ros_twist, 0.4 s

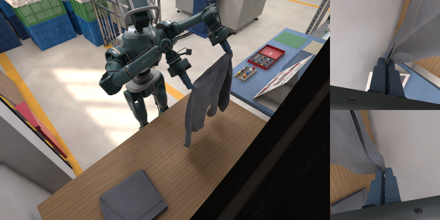R 550 -160 1342, 70 -2 -71, 71 0 70, 3. L 546 184 1346, 72 0 -70, -70 1 -72, 3. Base. Camera 937 -690 1945, -47 44 -76, 72 69 -5

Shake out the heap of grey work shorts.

right_twist: {linear: {x: 0.123, y: -0.004, z: -0.011}, angular: {x: 0.00, y: -0.19, z: 0.00}}
right_gripper: {position: 0.001}
left_twist: {linear: {x: 0.121, y: -0.002, z: -0.008}, angular: {x: -0.01, y: -0.17, z: 0.00}}
left_gripper: {position: 0.005}
cmd_vel: {linear: {x: 0.000, y: 0.000}, angular: {z: 0.000}}
